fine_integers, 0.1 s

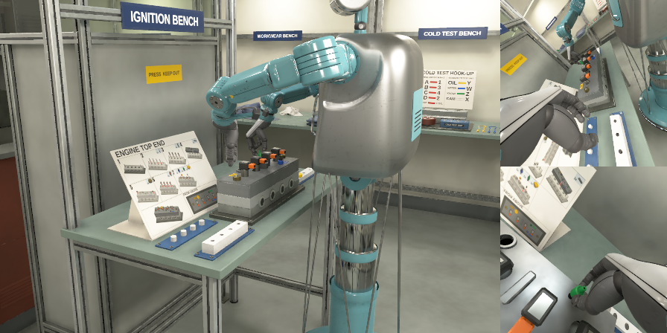R 424 -90 167, -32 4 -95, 95 0 -32, 6, tips 16 32 124, 15 61 125, 6 45 63. L 270 397 265, 0 0 -100, -50 87 0, 32, tips 16 -23 124, 24 -70 125, 6 -70 125. Base. Camera -383 1492 572, 46 -85 -25, -88 -47 0
42411,-8991,16743,-20420,-20185,2884,558,1555,3235,12379,1544,6121,12504,640,4465,6272,27017,39707,26493,8086,-30323,56,3183,1553,-2337,12403,2385,-7029,12490,628,-7011,12523,0,0,0

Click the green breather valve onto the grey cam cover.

42677,-8981,16629,-20527,-20313,2624,0,1715,4679,11910,1752,4724,12012,633,4468,6352,27011,39696,26497,8086,-30324,54,3207,1565,-2352,12402,2388,-7035,12488,647,-7065,12485,-3,-3,-1
